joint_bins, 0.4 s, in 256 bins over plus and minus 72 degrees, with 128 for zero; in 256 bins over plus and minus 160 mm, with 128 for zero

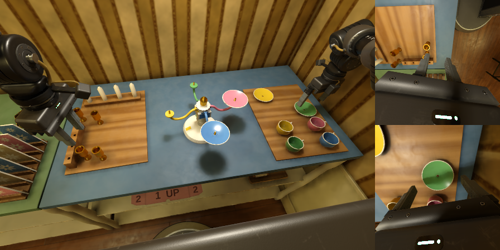R joints 91 44 -128 33 -69 31 -103, 567 -632 833, 0 0 -100, 14 -99 0, 110. L joints 134 32 -126 131 -59 21 -100, 411 233 1011, 0 0 -100, -97 24 0, 38. Torso joints 691. Base. Camera 123 -12 1378, 59 -9 -80, -16 -99 0

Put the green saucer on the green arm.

126 127 127 125 129 130 129 254 128 128 128 128 128 128 128 89 128 128 128 128
